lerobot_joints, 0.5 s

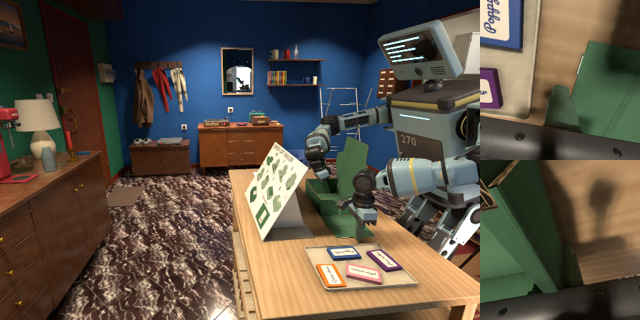R joints 96 23 -100 79 -79 83 58, 449 -115 839, -38 4 -92, -8 -100 -1, 10. L joints 97 46 -99 87 -98 72 38, 517 295 837, -1 0 -100, -9 -100 0, 0. Torso joints 464. Base. Camera 1020 1053 1351, -11 -96 -28, -99 11 -1
{"right_j1.pos": 95.9, "right_j2.pos": 23.3, "right_j3.pos": -100.0, "right_j4.pos": 78.8, "right_j5.pos": -79.0, "right_j6.pos": 83.4, "right_j7.pos": 58.5, "right_grip.pos": 9, "left_j1.pos": 96.9, "left_j2.pos": 46.0, "left_j3.pos": -99.3, "left_j4.pos": 87.0, "left_j5.pos": -97.6, "left_j6.pos": 72.1, "left_j7.pos": 38.0, "left_grip.pos": 0, "t1.pos": 463.9, "forward.pos": 0.0, "left.pos": 0.0, "turn_left.pos": 0.0}

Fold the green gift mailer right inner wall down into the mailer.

{"right_j1.pos": 94.0, "right_j2.pos": 21.8, "right_j3.pos": -100.3, "right_j4.pos": 74.3, "right_j5.pos": -77.1, "right_j6.pos": 84.9, "right_j7.pos": 55.1, "right_grip.pos": 8, "left_j1.pos": 96.9, "left_j2.pos": 44.5, "left_j3.pos": -99.0, "left_j4.pos": 87.0, "left_j5.pos": -98.0, "left_j6.pos": 72.4, "left_j7.pos": 39.5, "left_grip.pos": 0, "t1.pos": 462.7, "forward.pos": 0.0, "left.pos": 0.0, "turn_left.pos": 0.0}
